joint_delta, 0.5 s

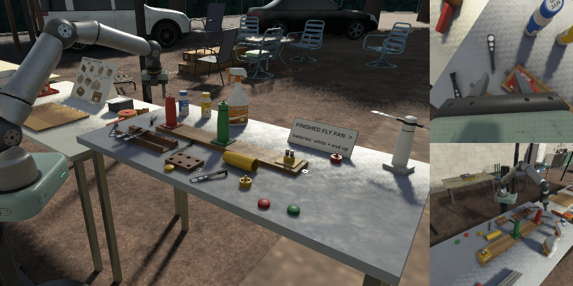R joints -64 40 -24 73 33 61 119, 427 540 148, -3 30 -95, 100 7 -1, 54. Torso joints 501. Base. Camera 684 -920 566, 1 91 -41, 100 -1 0

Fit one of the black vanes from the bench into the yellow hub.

R448568501506480452555500 B500500500
